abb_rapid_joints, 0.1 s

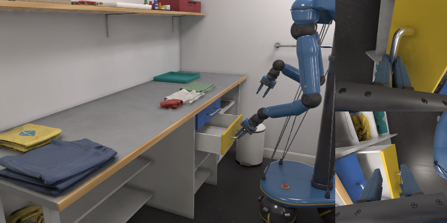R joints -39 -25 142 -16 -96 -56, 318 -104 797, 43 0 -90, -90 -1 -43, 39. L joints -26 -20 89 -31 -36 -44, 401 136 561, 66 2 -75, 75 0 66, 12. Torso joints 567. Base. Camera -26 1920 1273, 45 -85 -29, -89 -46 -2
T_ROB_R: MoveAbsJ [-38.6,-25.3,142.2,-15.9,-96.0,-56.4], vmax, fine, tool0;
T_ROB_R: g_MoveTo 38.7;
T_ROB_L: MoveAbsJ [-25.9,-20.3,89.5,-31.4,-35.5,-43.6], vmax, fine, tool0;
T_ROB_L: g_MoveTo 11.8;
Set_torso [567.0];
Set_base [0.0,0.0,0.0];

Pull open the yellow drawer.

T_ROB_R: MoveAbsJ [-38.7,-25.5,142.4,-16.0,-95.9,-56.3], vmax, fine, tool0;
T_ROB_L: MoveAbsJ [-28.5,-23.3,91.9,-30.6,-36.9,-41.4], vmax, fine, tool0;
T_ROB_L: g_MoveTo 0.2;
Set_base [0.2,-0.1,0.0];
